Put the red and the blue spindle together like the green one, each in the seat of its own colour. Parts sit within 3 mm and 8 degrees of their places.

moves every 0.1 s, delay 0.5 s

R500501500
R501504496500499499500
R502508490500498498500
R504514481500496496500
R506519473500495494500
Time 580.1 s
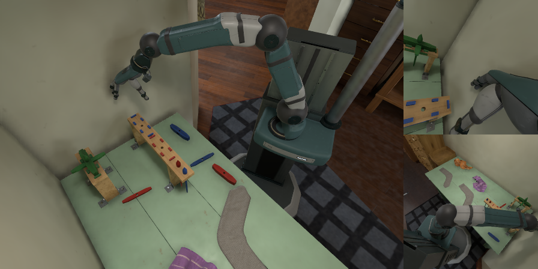C551 R436646414500600499400500508096t515488623i521606624m504606625e552583410

R507522468500494492500
R507522468500494492500
R506518474500495494500
R504513480500497496500
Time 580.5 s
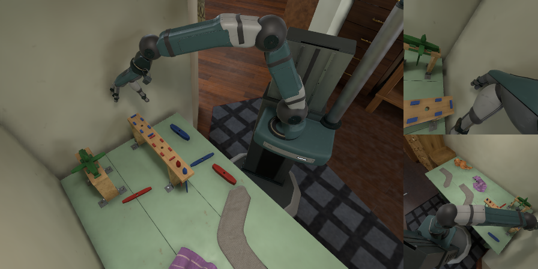C551 R436648411502600499400502506096t515488623i521606624m504606625e552583409

R503508488500498498500
R501505494500499499500
hold
hold
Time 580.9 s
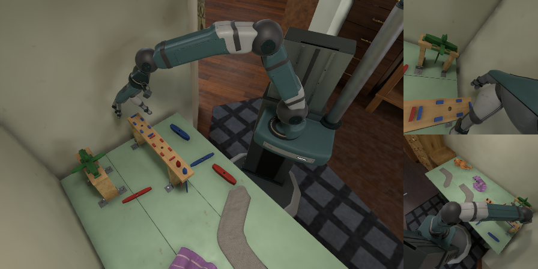C551 R439656399512599500401512498096t515488623i521606624m504606625e549585406

hold
hold
Rt501500500i500501500
Rt520512503i501507497m500504500
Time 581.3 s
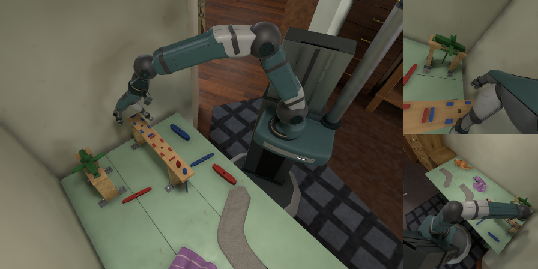C551 R440659395515599500401515495096t515488623i521606624m504606625e547585405

Rt550542495i502517492m500514497
Rt559571477i504532479m500534488
Rt535589458i504530478m500534485
Rt495579455m500528482
Rt478549471i502509491
Rt482521488m500508493
Rt491504500i502499501m500492507
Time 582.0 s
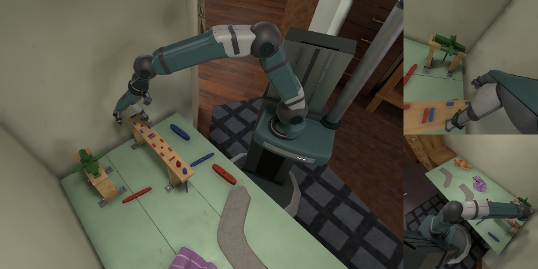C551 R440659395515599500401515495096t537500625i522611622m504611625e547586405

Rt494493510i502488510m501446523
Rt488485516i502479515m501400500
Rt480480515i502480513m501405456
Rt481485509i501484508m501444441
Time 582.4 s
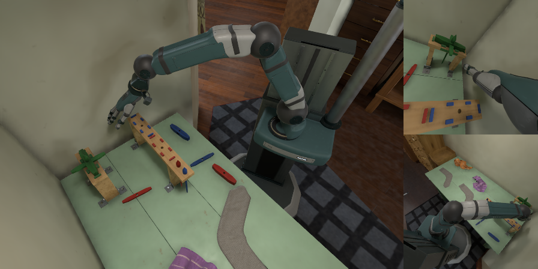C551 R440659395515599500401515495033t566596579i526638603m504649606e547586405

Rt486491504i501493502
Rt493497500i500494501
Rt498497501i500502498m500500493
R501502498t500499500
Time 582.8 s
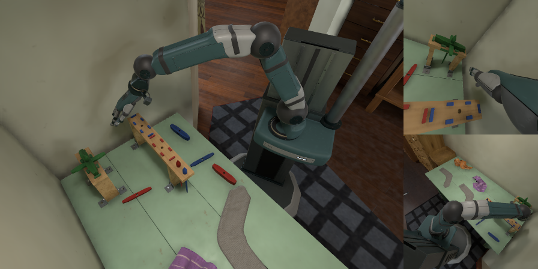C551 R440659395515599500401515495001t553595586i528626614m504595627e547585405

R502507492500499498500t500499500i501505497m500501497
R503514483500497496500i501504497
R505522472501494494500i501504497
R507527464501493492500i501504497
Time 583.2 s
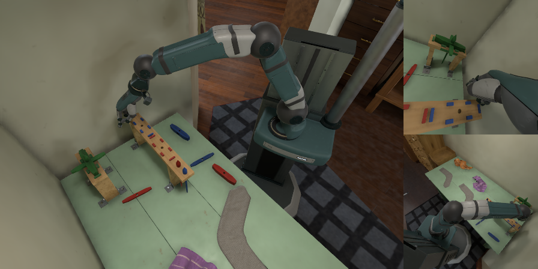C551 R440659395515599500401515495000t533580595i528606624m505539568e547585405

R508530459501492491500
R508531457502492491500i500504497
R509531455502491490500i500504497
R510531455502491490500i500504497
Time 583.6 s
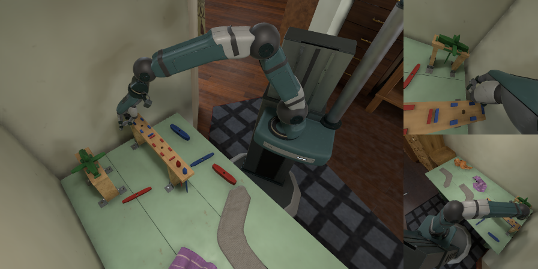C551 R441661392518598501402518494000t533578595i528606624m505540564e546586404

R511532455502492490500i501504497
R511533458503492491500i501504497
R510534463502493492500i501504497
R508533471502494494500
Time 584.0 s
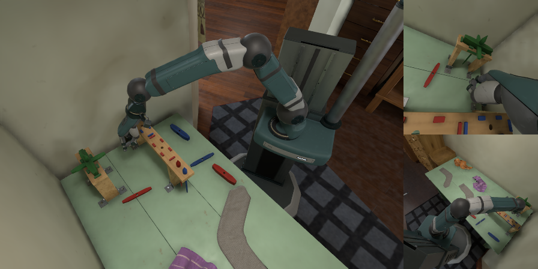C551 R444673377529596505406529483000t533578595i528606624m505540564e540591398

R505528483i500504497
R502521494500499499500i500504497
R501511499i500504497
R500505500i501504497
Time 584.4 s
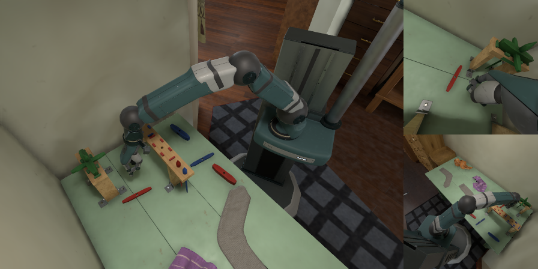C551 R449685359541590513414543473000t533578595i528606624m505540564e532600389

Ri501504497
Ri501504497
hold
hold
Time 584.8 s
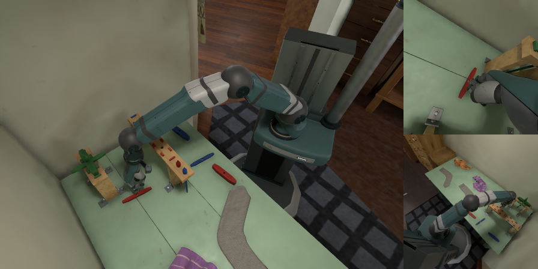C551 R451696352545587517418548470000t533578595i528606624m505540564e528606384

R498503499
R495507498
R495510498
R498510499
hold
R501503498i500504497
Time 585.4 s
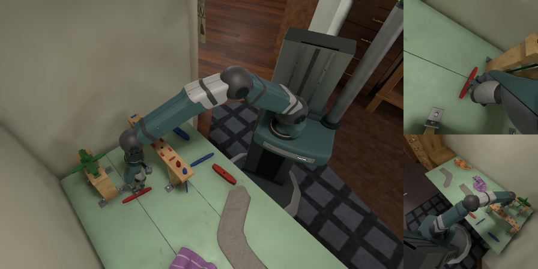C551 R451697352545587517418548470000t533578595i528606624m505540564e528607384

R507503491500498499500i500504497
R515502482501496498500i501505496
R522502474501494497500
R526502471502493497500i502504496
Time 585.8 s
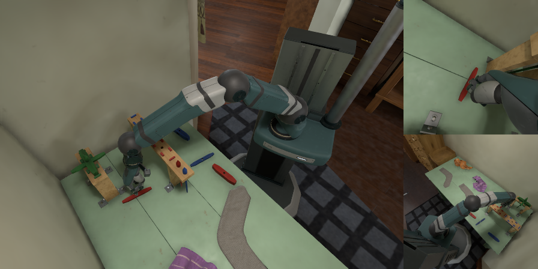C551 R450700351546587517418549470000t533578595i528606624m505540564e526609383

R527501469501492497500i501502498
R528499469501492497500i500500501
R528500470501492498500i500499501
R529500471501492498500
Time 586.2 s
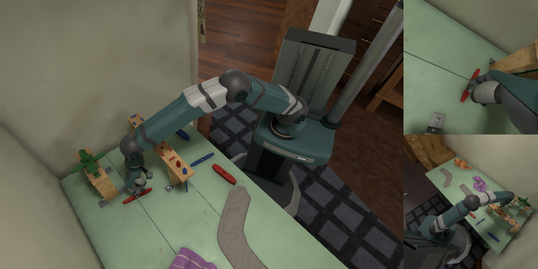C551 R452700347545588518419548468000t533578595i527608624m505540564e527608381

R531500474501493498500
R532501478501494499500
R532501484500494500500
R532501491499495501500
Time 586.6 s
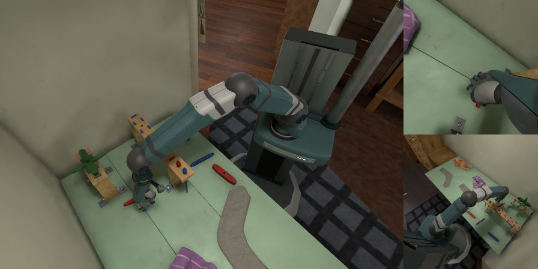C551 R463700336546585524424552460000t533578595i529611620m505540564e531607376

R533502498498496502500
R534502505498497503500
R536502511498497503500
R536502516498498502500
